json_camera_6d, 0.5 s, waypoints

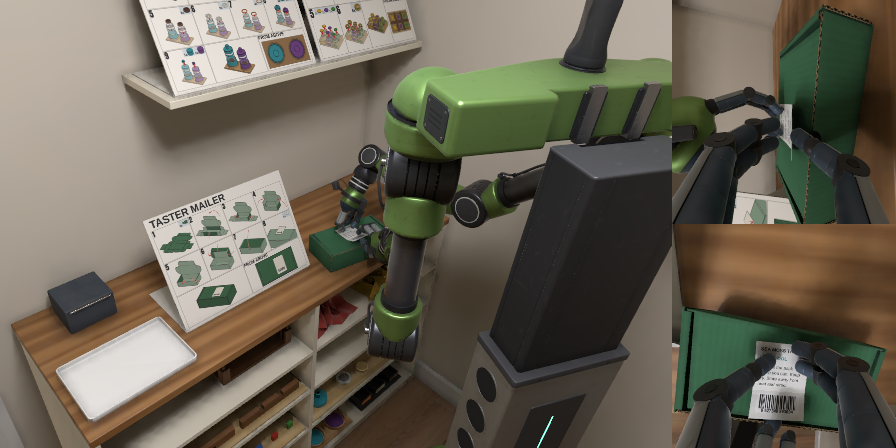R 33 5 1611, -15 71 68, 63 -46 62, 18, tips 0 -17 144, 12 17 146, -12 19 146. L 83 37 1555, -41 -25 88, 7 95 30, 11, tips 0 16 145, 12 -13 146, -12 -12 146. Base. Camera 1845, 6 -83 -56
{"right": {"position": [0.033, 0.005, 1.611], "rotation": [-0.762, -0.525, 0.380, 0.630, -0.464, 0.622], "gripper": 0.018, "thumb": [0.000, -0.017, 0.144], "index": [0.012, 0.017, 0.146], "middle": [-0.012, 0.019, 0.146]}, "left": {"position": [0.083, 0.037, 1.555], "rotation": [0.910, -0.183, 0.372, 0.067, 0.950, 0.304], "gripper": 0.011, "thumb": [0.000, 0.016, 0.145], "index": [0.012, -0.013, 0.146], "middle": [-0.012, -0.012, 0.146]}, "base": [0.000, 0.000, 0.000]}

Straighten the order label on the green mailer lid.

{"right": {"position": [0.035, 0.014, 1.618], "rotation": [-0.763, -0.520, 0.383, 0.630, -0.470, 0.618], "gripper": 0.003, "thumb": [0.000, -0.011, 0.142], "index": [0.012, 0.010, 0.144], "middle": [-0.012, 0.011, 0.144]}, "left": {"position": [0.084, 0.037, 1.554], "rotation": [0.910, -0.183, 0.372, 0.068, 0.951, 0.303], "gripper": 0.012, "thumb": [0.000, 0.016, 0.145], "index": [0.012, -0.013, 0.146], "middle": [-0.012, -0.013, 0.146]}, "base": [0.000, 0.000, 0.000]}
